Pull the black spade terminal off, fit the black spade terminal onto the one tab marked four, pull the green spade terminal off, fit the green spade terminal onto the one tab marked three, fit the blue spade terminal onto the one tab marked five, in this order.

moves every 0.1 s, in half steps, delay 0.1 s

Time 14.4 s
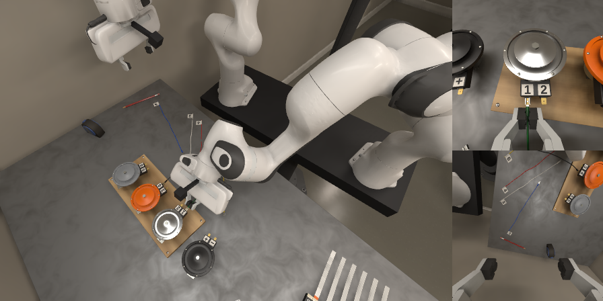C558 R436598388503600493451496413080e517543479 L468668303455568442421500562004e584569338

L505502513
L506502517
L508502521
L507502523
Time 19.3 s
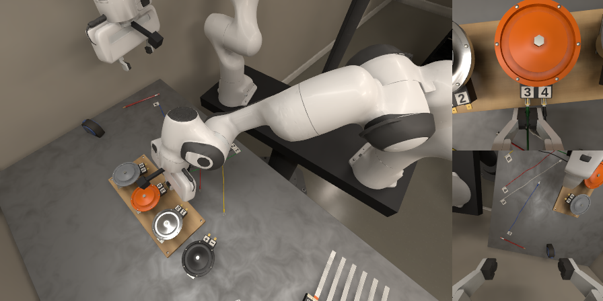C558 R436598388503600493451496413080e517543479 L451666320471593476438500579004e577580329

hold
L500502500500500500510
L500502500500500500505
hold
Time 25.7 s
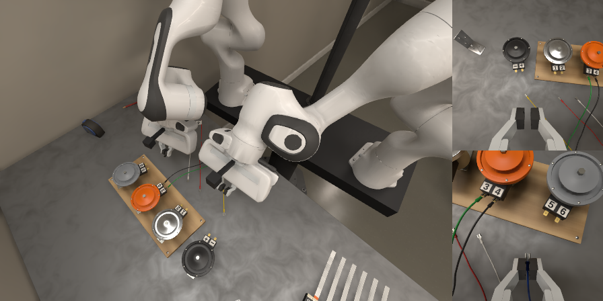C558 R443663348472583452414501551003e495547429 L495636303461579453423500563008e617546339

R479502473500548500500
R475502475500548502500
R476506479500540502500
R482506482500530502500e502530460
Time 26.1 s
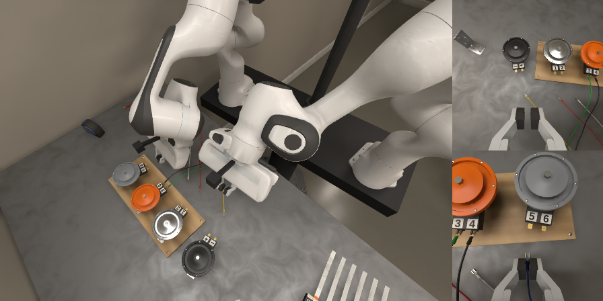C558 R439664343457583465438501579003e503555414 L495636303461579453423500563008e617546339

R481508488500520500500e491522473
R483508488500510500500e492518479
R487506490e493512487
R489504495500502500500e493506493
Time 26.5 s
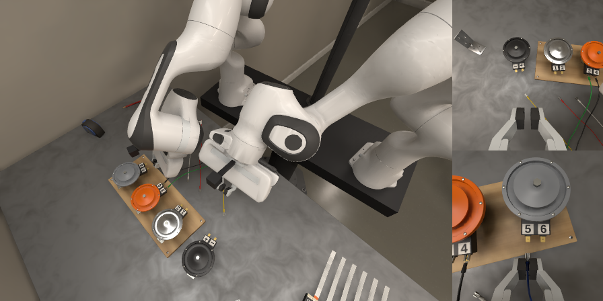C558 R435666340452583472449500586003e503560407 L496636302461579453423500563008e617546339

Re494502497
hold
R500500500
hold
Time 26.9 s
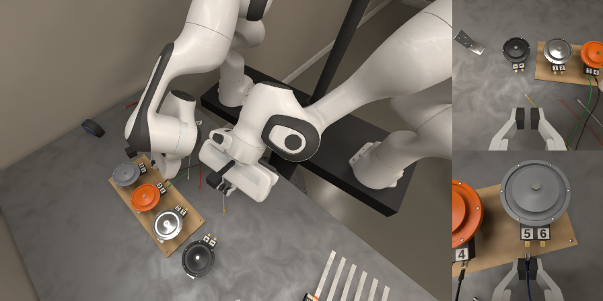C558 R434666339452583472450500587003e501561406 L495636303461579453423500563008e617546339

hold
R498500498
R494500495
R492502495
R492500497
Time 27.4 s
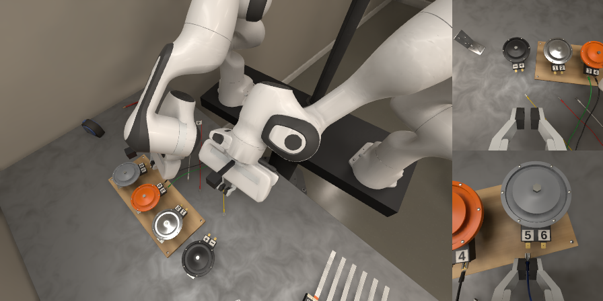C558 R434666339452583472450500587003e501561406 L495636303461579453423500563008e617546339

R494500497
R494500497
R492502497
R491502495
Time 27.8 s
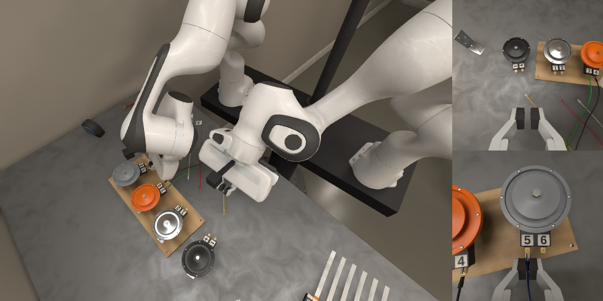C558 R432666338452583472450500587003e500562406 L495636303461579453423500563008e617546339

R489500495500494502500
R485500494500488502500
R485502492498502502500
R485502492498520502500
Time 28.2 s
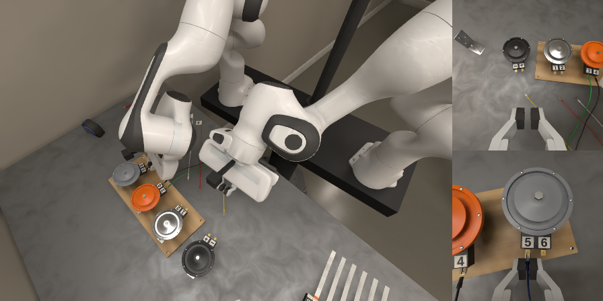C558 R432666338453584471446499584003e498561406 L496636303461579453423500563008e617546339

R483502490500508502500
R481504492498484502500
R479504492498490502500
R483506492498510500500e487514489 L500500498
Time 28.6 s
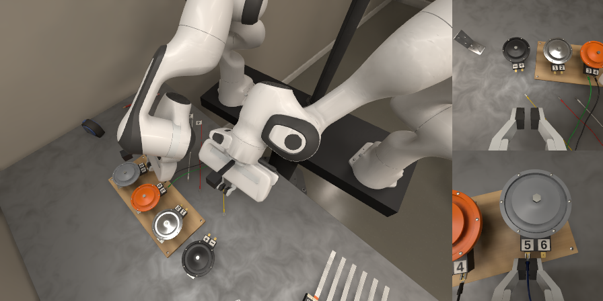C558 R431666337453583471448500585003e498562406 L495636303461579453423500563008e617546339

R481506490e489514487
R481506492498498502500e491506495
R489504495
R496502498498496502500
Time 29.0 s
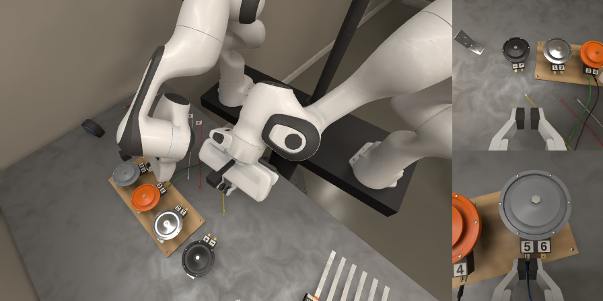C558 R431666337453584473451500587004e496563405 L496636303461579453423500563008e617546339

R498502498
R496500498500502502500
hold
hold
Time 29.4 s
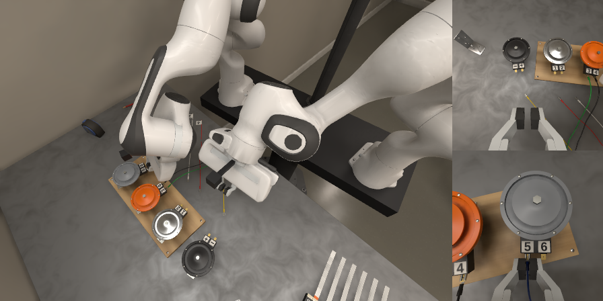C558 R431666337452583472450500587003e497562405 L495636303461579453423500563008e617546339

R496500498500500500510
R496500498500500500508
hold
hold
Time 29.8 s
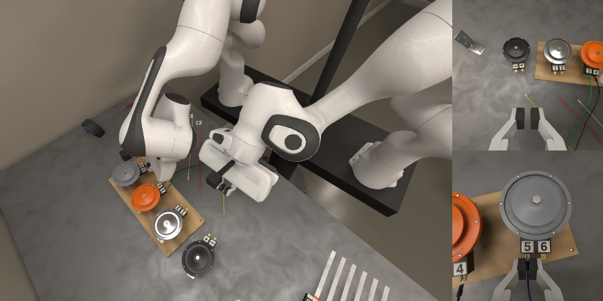C558 R431666337452584473450500587003e497562405 L495636303461579453423500563008e617546339

hold
hold
hold
hold
R502492500500500500540
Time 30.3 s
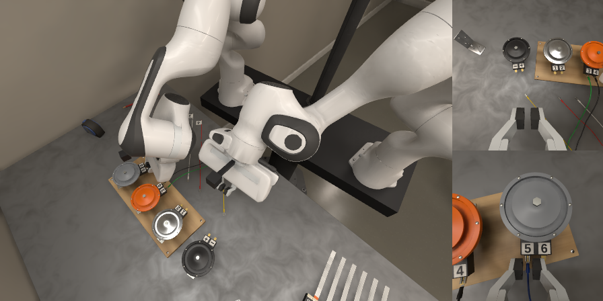C558 R430666337452583473450500587011e497563405 L495636303461579453423500563008e617546339

R504482502500500502540
R506470505500500502540
R509460507498500502540
R512444515496500504540
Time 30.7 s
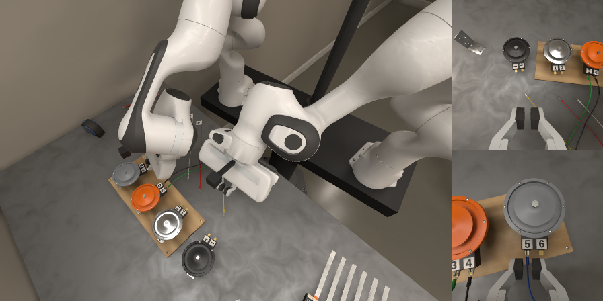C558 R431661337451583472450500587020e498561407 L495636303461579453423500563008e617546339

R523432527495500508540
R528432535497500508529
R530440540497500506500
R522452535
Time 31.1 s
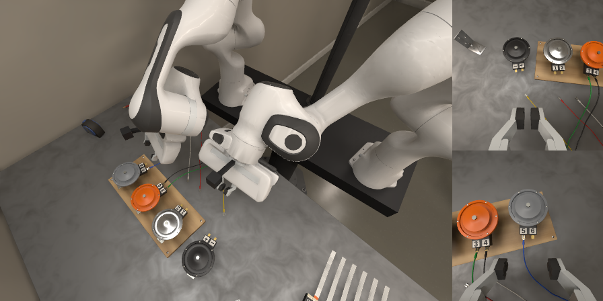C558 R436647344448580469450501586051e502552418 L495636303461579453423500563008e617546339

R517466526
R509484511502502502500
R504496504
hold
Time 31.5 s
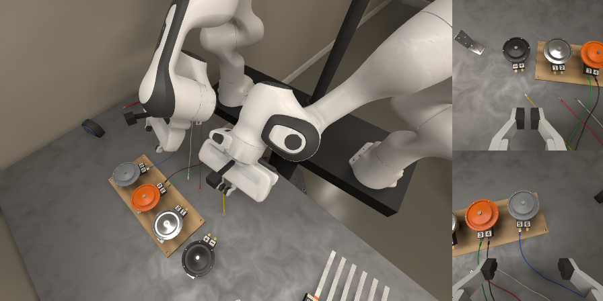C558 R440641348447579469450500587080e503548427 L495636303461579453423500563008e617546339

R498500500500500500500
hold
hold
hold
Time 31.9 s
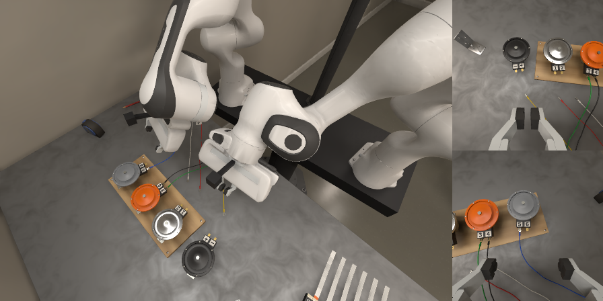C558 R439641348447579469450500587080e504548427 L495636303461579453423500563008e617546339

hold
hold
hold
hold
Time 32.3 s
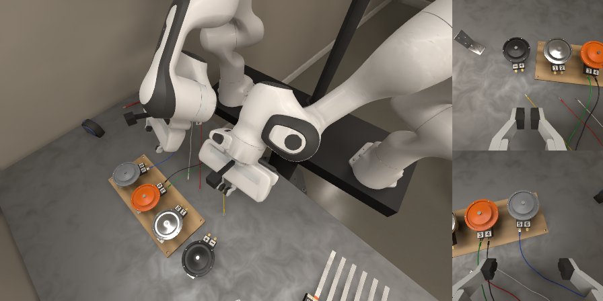C558 R439641348447579469450500587080e504548427 L495636303461579453423500563008e617546339

hold
hold
hold
hold
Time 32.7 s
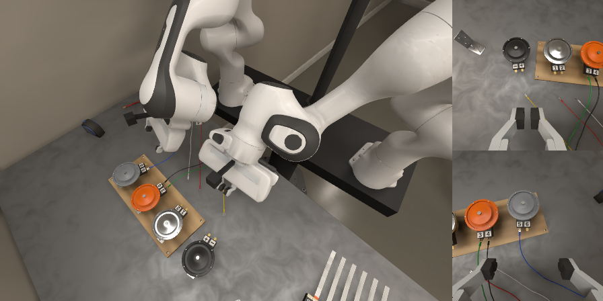C558 R439641348447579469450500587080e504548427 L495636303461579453423500563008e617546339

done
